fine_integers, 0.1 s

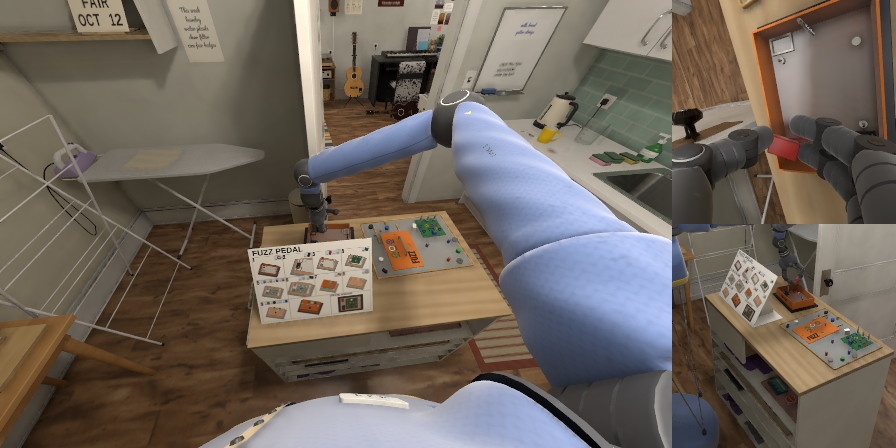R 849 -46 123, 38 -15 -91, -85 33 -41, 19, tips 0 -22 176, 15 15 175, -15 24 178. Base. Camera 138 -15 865, 68 -9 -73, -13 -99 0
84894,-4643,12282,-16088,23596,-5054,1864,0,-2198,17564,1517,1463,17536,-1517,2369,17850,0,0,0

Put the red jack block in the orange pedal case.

85994,-2371,12167,-18659,21563,-6592,368,0,-1619,17382,1517,1469,17530,-1517,1270,17550,-1,-5,0
